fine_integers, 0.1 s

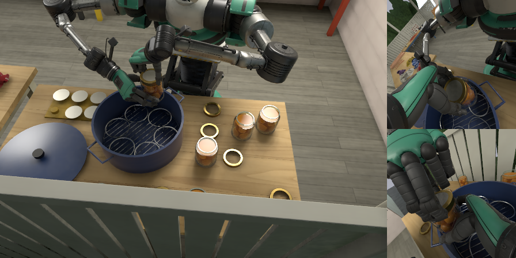R 415 -43 162, -42 73 -53, 87 49 0, 87, tips 15 -4 125, 24 98 126, 6 98 125, -10 40 64, -21 39 58. L 414 -42 239, -1 -1 -100, 46 89 -1, 65, tips 12 -5 124, 25 -85 125, 7 -85 125, -10 -43 56, -22 -42 51. Base. Camera 1028 268 854, -57 -14 -81, -27 96 2
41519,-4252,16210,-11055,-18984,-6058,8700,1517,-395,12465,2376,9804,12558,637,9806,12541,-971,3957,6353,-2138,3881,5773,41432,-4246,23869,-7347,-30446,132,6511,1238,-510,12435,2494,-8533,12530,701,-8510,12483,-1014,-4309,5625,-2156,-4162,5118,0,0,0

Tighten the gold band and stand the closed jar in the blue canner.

41485,-4295,16254,-11057,-18992,-6063,8715,1483,-393,12462,2381,9757,12564,621,9806,12558,-980,4013,6543,-2140,3925,5913,41385,-4231,24165,-7342,-30455,129,5012,1842,-5220,11431,2222,-6178,12234,625,-6278,11910,-1025,-4328,5585,-2101,-4084,5167,-6,-10,-4
